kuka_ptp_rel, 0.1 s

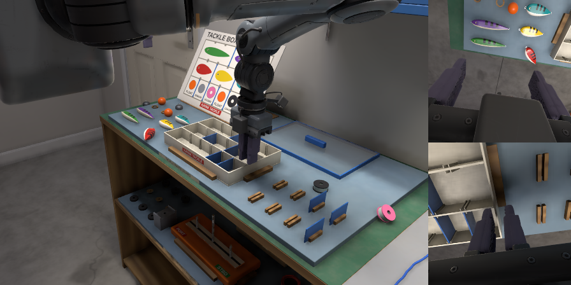R joints 96 31 -117 114 -66 -4 -10, 399 -143 84, -1 0 -100, 2 -100 0, 17. L joints -23 126 24 124 -68 25 143, 389 367 289, 0 0 -100, 0 -100 0, 94. Torso joints 570. Base. Camera -153 -692 510, 56 70 -45, 78 -62 1

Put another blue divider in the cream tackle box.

R: PTP_REL {A1 0.37, A2 3.23, A3 -0.77, A4 -0.50, A5 0.28, A6 0.17, A7 -3.75}
R: GRIP(22.4)
L: PTP_REL {A1 0.00, A2 0.02, A3 0.00, A4 -0.05, A5 -0.01, A6 0.02, A7 -0.04}
